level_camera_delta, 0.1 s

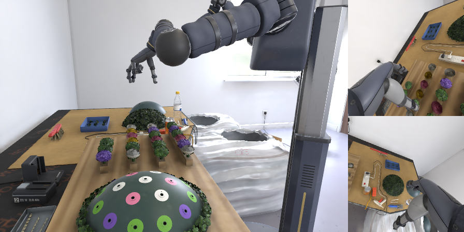R 160 -132 1441, 0 100 0, -93 0 37, 96, tips 15 -12 123, 21 106 124, 4 106 125, -13 107 122, -28 104 102. L -129 87 967, 0 100 0, 94 0 -35, 95, tips 15 9 124, 23 -100 126, 6 -103 125, -10 -40 66, -21 -39 60. Base. Camera 471, 0 24 97, 100 -1 0

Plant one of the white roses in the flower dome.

R500500500 L497526475496496501478t500487501i501511500m500512500r500500500l500500500
